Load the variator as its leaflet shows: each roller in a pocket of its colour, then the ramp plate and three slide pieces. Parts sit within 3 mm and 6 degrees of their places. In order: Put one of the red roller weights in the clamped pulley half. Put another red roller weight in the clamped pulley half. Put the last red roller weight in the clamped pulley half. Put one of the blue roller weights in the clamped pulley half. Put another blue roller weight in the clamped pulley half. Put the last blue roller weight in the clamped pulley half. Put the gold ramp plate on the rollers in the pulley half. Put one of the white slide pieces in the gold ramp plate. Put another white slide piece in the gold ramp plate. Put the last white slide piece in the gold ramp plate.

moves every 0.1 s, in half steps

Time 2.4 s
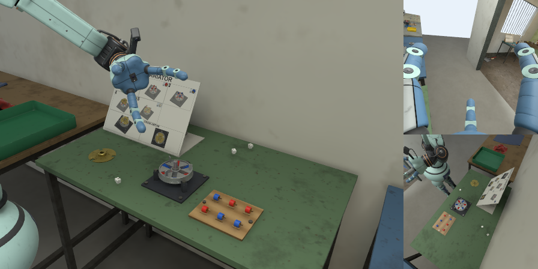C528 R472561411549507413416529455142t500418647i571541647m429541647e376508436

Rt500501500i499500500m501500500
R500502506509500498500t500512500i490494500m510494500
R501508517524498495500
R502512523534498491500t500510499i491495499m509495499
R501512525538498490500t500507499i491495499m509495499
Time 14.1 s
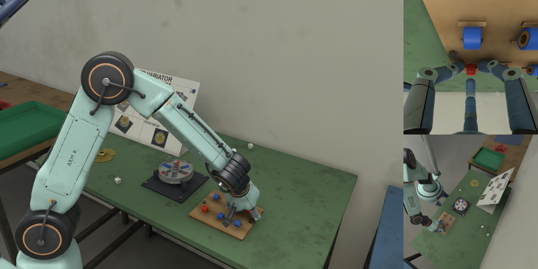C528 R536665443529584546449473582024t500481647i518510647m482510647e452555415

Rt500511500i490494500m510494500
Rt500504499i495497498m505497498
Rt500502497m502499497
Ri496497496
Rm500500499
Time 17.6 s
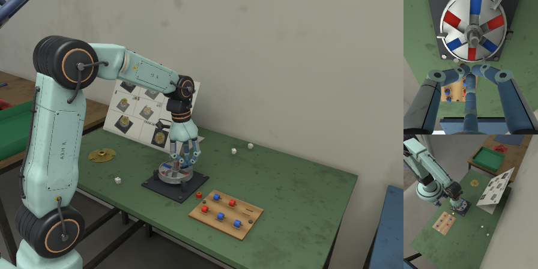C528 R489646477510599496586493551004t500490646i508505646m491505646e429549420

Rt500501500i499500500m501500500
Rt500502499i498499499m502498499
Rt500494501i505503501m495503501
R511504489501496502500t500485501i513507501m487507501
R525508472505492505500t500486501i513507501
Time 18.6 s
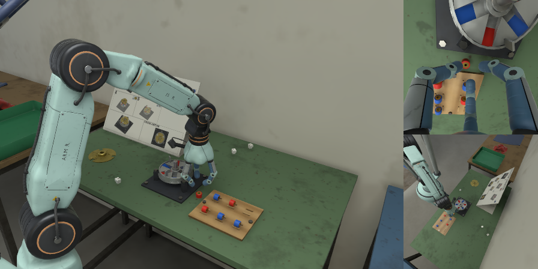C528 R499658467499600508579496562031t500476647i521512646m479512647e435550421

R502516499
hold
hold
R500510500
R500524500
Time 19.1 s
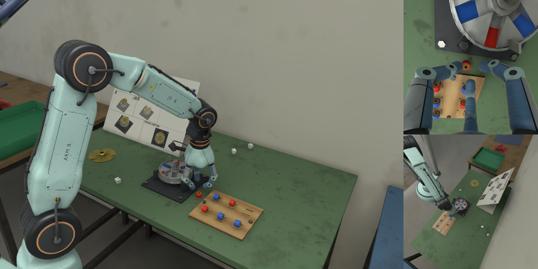C528 R499660467499600507578496562031t500476647i521512646m479512647e437551422

R500530500
R500526500
R500522500
R500518500
R499514502
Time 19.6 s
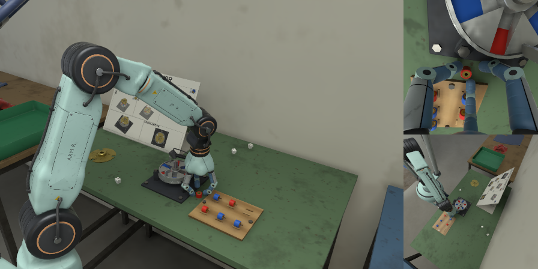C528 R499666467499600507578497563031t500476647i521512646m479512647e440553424

R499508502
R500504500
Rt500505500i497498501m505498500
hold
R500502500500500500500t500505500m505497500
R499504498t500505500i495498500m504497500
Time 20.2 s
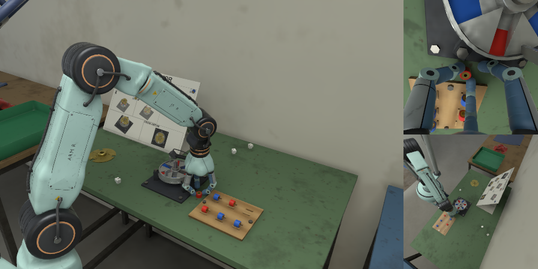C528 R499666467499600508578496562024t500481647i519511647m483510647e440553424

Rt500501500i494497500m501499500
Rt500502499i496498499m504497498
Rt500503498i497498498m505496497
Rt500505498i497498498m506495497
hold
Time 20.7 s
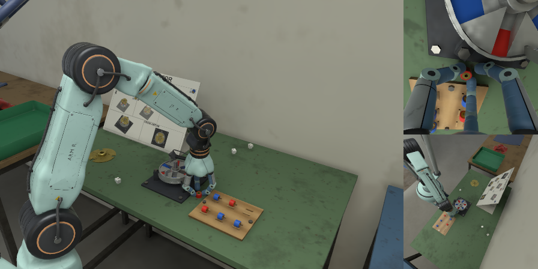C528 R499667467499600508578496562018t500482647i514508645m485510647e440553424

hold
R502482501502500501500
R503464503506500500500
R513462512518500501500
R525470522530502504500
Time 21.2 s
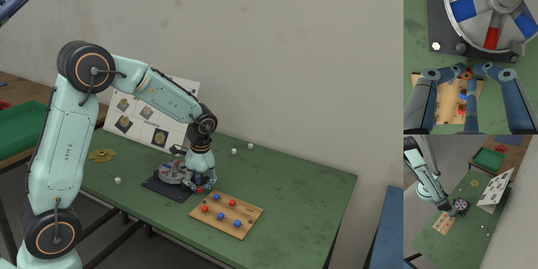C528 R500661468498599514578492562017t500482647i512507645m485510647e438551422

R534480528534502503500m504494498
R538488534536502504500
R538494534536502504500
R538496534535502502500
R538498534537502502500
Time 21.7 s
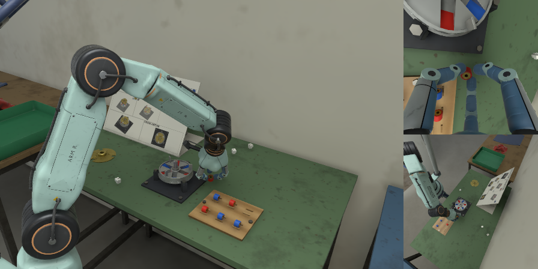C528 R510658478495589545580476555017t500482647i512507645m485510647e445554423

R538500534536500504500
R538504534536500504500
R538506536536502504500
R538508536536502504500
R538512536536502504500
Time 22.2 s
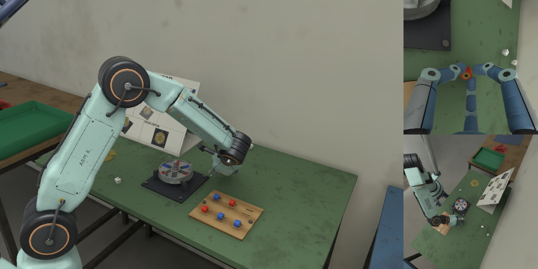C528 R520658488492569572582463544017t500482647i512507645m485510647e459561425

R536518533536502504500m503493498
R531522530536502504500
R523530521531502502500
R514532510520500502500
R505524504510500501500
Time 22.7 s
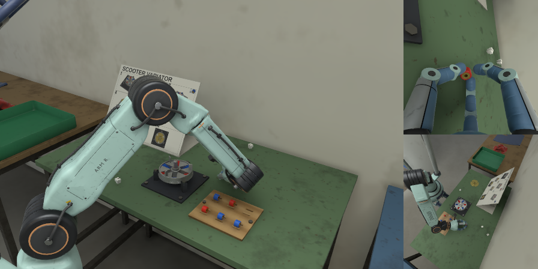C528 R527664496491547588584456532017t500482647i512507645m484509647e473572427

R500514500
R499508498
R500506494
R500506494
R499506496
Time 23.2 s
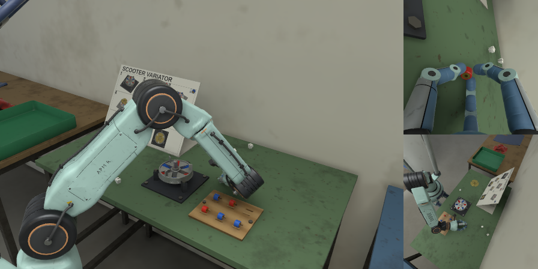C528 R527666495491545589584455531017t500482647i512507645m484509647e474574427

R501504496
hold
R500502500
hold
hold
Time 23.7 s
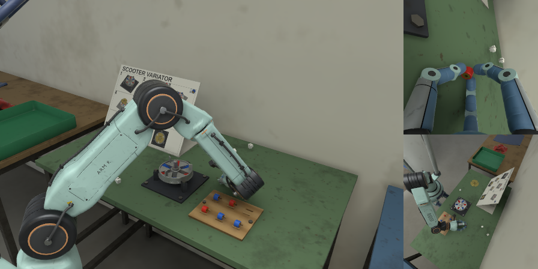C528 R527667494491545589584455531017t500482647i512507645m484510647e475574427

Rt500503499m504496498
R500500500t500501500m501498499
Rt500499500i501501500m499500500
Rt500497500i503502500m497501500
Rt500495500i504502500m496502500
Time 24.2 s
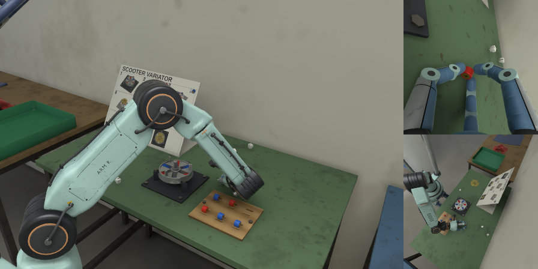C528 R527667494491545589584455531020t500481647i513507645m483511648e475574427

hold
Rt500498500i503502501
Rt500499500
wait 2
R500498500t500499500
R500496500
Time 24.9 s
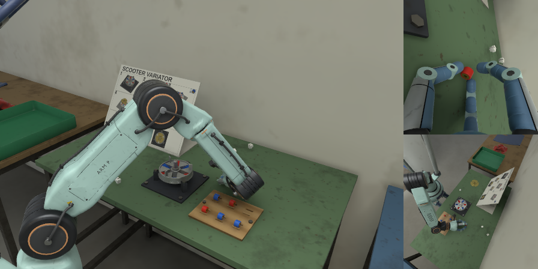C528 R527667494491545589584455531027t500477647i517510646m480512647e475574427

Ri501500500
Ri502501500m500499499
hold
Rt500501500i501501501
Ri501501501
R500496500
R500482500498500499500
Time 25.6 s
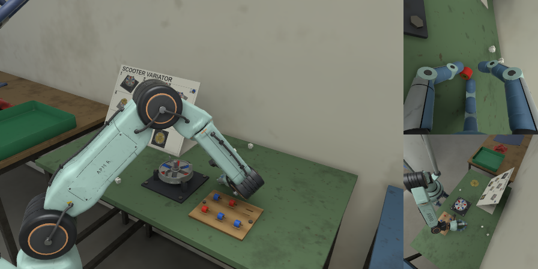C528 R527666494491545589584455531029t500478647i519511647m480511647e474574427

R498470499493500494500
R498474501483498485500
R498484501474496480500
R498488501471496477500
R495490503470496475500
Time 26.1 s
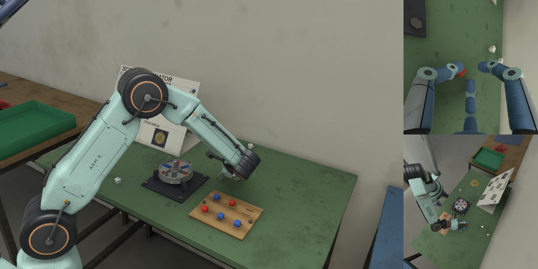C528 R527661494497560580576450541029t500478647i519511647m480511647e465566427

R495490505469496477500
R495490503469496477500
R495490503469494477500
R493492502469492479500
R493492502468492481500
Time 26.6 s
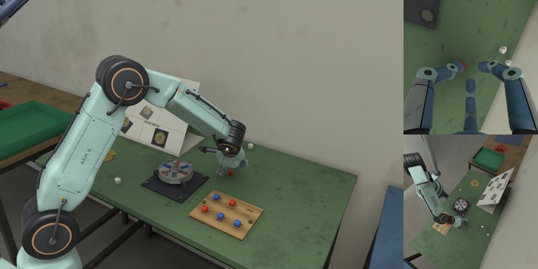C528 R526659494508580560562449560029t500478647i519511647m480511647e455560428

R495492505466494480500
R495492505466492480500
R493492504468492481500
R491494504468492481500
R493494504466492482500
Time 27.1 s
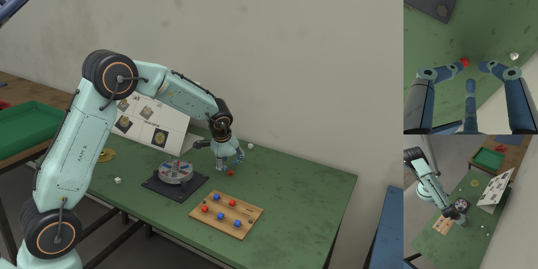C528 R525657494521591535548459578029t500478647i519511647m480511647e448558430

R493494504465490484500
R493498504465490484500
R495502503465492484500
R497504503466492486500
R499504502479494492500
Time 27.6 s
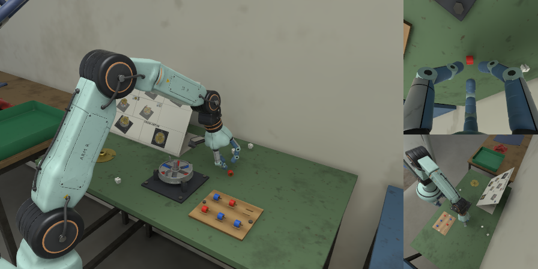C528 R523657495533594508535480591029t500478647i519511647m480511647e446560435

R500502500493498496500
hold
hold
R506512502
R510526501500502500500
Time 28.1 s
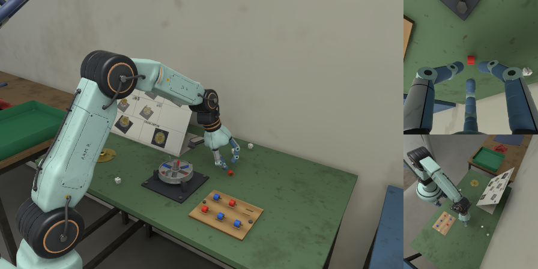C528 R524658495535594505534482592029t500478647i519511647m480511647e447560436

R514532502
R512530501
R510524501
R508522500
R506514502
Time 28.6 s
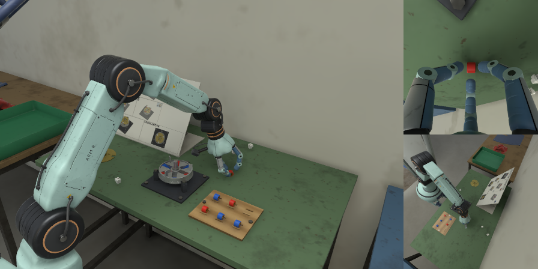C528 R527666495534594505535483592029t500478647i519511647m480511647e450564439

R504508501
hold
hold
Rt500506500i495497500m505497500
Rt500512500i489494500m510494500
